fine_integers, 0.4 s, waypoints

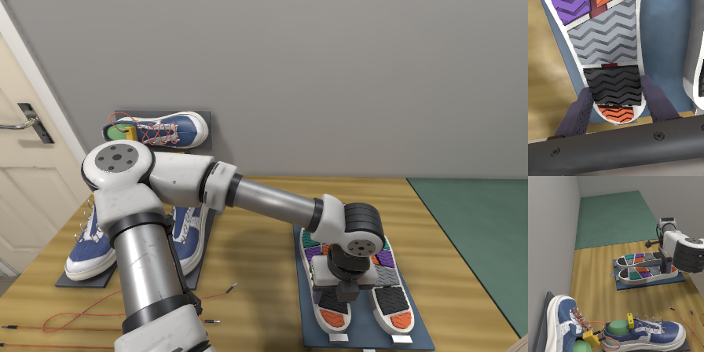R 405 -263 853, 0 0 -100, -37 -93 0, 59. Base. Camera 248 -34 1367, 72 -32 -62, -40 -91 0
40480,-26323,85304,-30822,5972,-59,5922,0,0,0

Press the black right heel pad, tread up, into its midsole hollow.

40477,-26332,83790,-30813,5973,-15,4964,-2,-16,-2
